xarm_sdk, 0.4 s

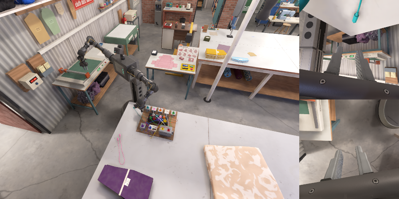R 438 -501 1172, 1 1 -100, -71 71 0, 27. L 273 472 1000, -14 -76 -63, 95 -28 13, 27. Base. Camera 924 1418 2391, -46 -47 -75, -71 70 -1
right.set_servo_cartesian([437.7, -501.3, 1172.5, 180.0, 0.6, -135.1])
right.set_gripper_position(206)
left.set_servo_cartesian([273.1, 472.3, 1000.4, 168.1, 49.9, 64.2])
left.set_gripper_position(208)
base.move(0.0, 0.0, 0.0)

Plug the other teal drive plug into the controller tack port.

right.set_servo_cartesian([437.2, -501.1, 1172.8, 180.0, 0.6, -135.2])
left.set_servo_cartesian([285.6, 454.2, 950.8, 178.9, 53.8, 70.2])
